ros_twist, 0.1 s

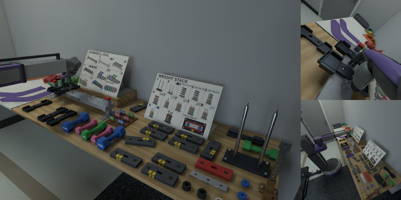R 776 136 102, 0 1 -100, 10 100 1, 47, tips 14 16 122, 23 78 123, 7 78 123, -8 29 71, -18 31 62. Base. Camera -146 -1029 630, 81 42 -41, 47 -88 2

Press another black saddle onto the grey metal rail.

twist: {linear: {x: -0.082, y: 0.042, z: 0.097}, angular: {x: 0.00, y: 0.00, z: 0.00}}
gripper: {position: 0.049}
thumb: {thumb_x: 0.000, thumb_y: 0.000, thumb_z: 0.000}
index: {index_x: 0.000, index_y: 0.000, index_z: 0.000}
middle: {middle_x: 0.000, middle_y: 0.000, middle_z: 0.000}
ring: {ring_x: 0.001, ring_y: 0.008, ring_z: 0.016}
little: {little_x: 0.001, little_y: 0.009, little_z: 0.034}
cmd_vel: {linear: {x: 0.000, y: 0.000}, angular: {z: 0.00}}
